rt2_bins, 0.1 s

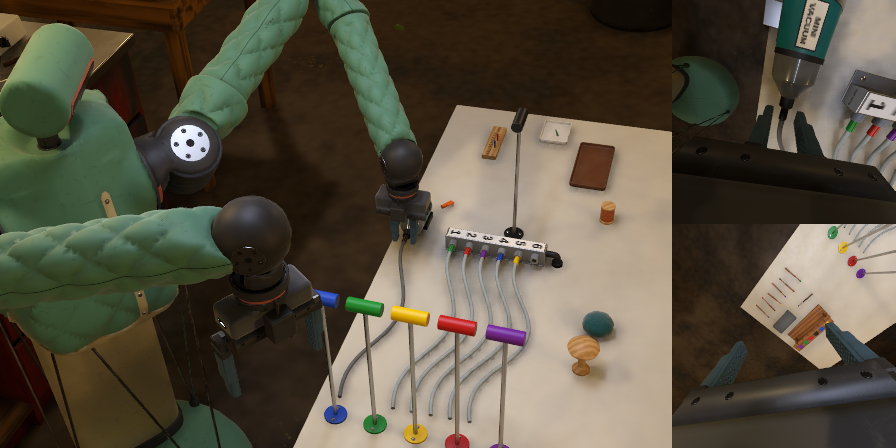R 816 22 1328, 0 0 -100, 0 100 0, 110. L 281 629 844, 0 0 -100, 82 57 0, 30. Camera 1542 -306 2196, -66 40 -64, 57 82 -8

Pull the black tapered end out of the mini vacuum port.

0 128 128 128 128 128 128 0 128 129 127 128 128 128 185
